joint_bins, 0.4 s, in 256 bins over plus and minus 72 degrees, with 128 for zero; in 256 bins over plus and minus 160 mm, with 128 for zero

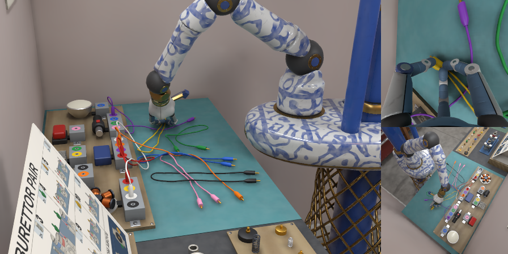R joints -26 50 -25 108 -33 36 -54, 502 -107 828, 0 -61 -79, -1 79 -61, 11, tips 0 -28 147, 10 -1 141, -2 -2 136. Torso joints 537. Base. Camera 350 1391 1476, 4 -91 -41, -100 -4 1

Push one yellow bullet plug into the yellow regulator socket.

128 123 127 132 127 128 127 42 128 128 128 128 128 128 128 128 128 128 128 128 128
